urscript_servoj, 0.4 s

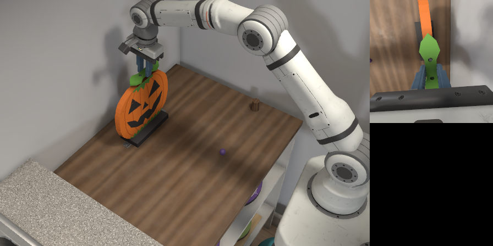R joints 7 43 67 0 65 90, 738 -79 255, 10 -1 -99, 99 -12 10, 22. Torso joints 506. Base. Camera 106 820 1168, 32 -60 -73, -88 -48 0
servoj([0.1160, 0.7436, 1.1660, -0.0027, 1.1315, 1.5760])
rq_move(205)
set_torso([0.506])
set_base([0.000, 0.000, 0.0000])

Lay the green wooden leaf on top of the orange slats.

servoj([0.1141, 0.7699, 1.1445, -0.0078, 1.1547, 1.5789])
rq_move(225)
